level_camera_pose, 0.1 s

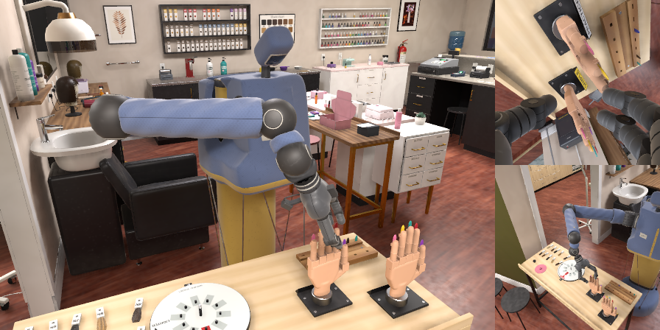R 216 504 812, 46 85 25, 10 -33 94, 52, tips 0 -37 177, 15 39 176, -15 36 178. Base. Camera 767, -1 36 93, 100 2 0
R554626453546585525510467594052t500500500i500500500m500500500 B500500500

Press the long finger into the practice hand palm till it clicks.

R554627454545586521510471595049i500494503
